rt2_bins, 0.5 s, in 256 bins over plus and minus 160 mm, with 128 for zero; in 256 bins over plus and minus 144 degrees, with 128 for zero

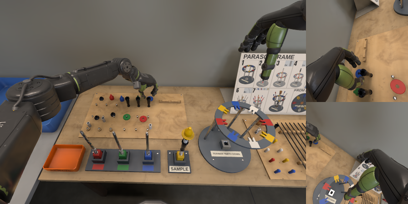R 423 -253 412, 0 0 -100, 100 0 0, 96, tips 15 -12 123, 21 106 124, 4 106 125, -13 107 122, -28 104 102. L 615 21 87, 0 -1 -100, -48 88 0, 33, tips 15 -23 124, 24 -71 125, 6 -71 125, -10 -40 66, -21 -39 60. Base. Head 0 49. Camera 102 -2 619, 66 0 -75, 0 -100 0

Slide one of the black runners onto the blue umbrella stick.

0 128 128 128 128 128 128 0 128 128 128 128 128 128 128 128 128 128 128 128 128 128 128 127 128 103 128 128 128 199 129 122 128 128 133 128 128 133 128 128 128 127 128 128 128 128 128 128 128 128
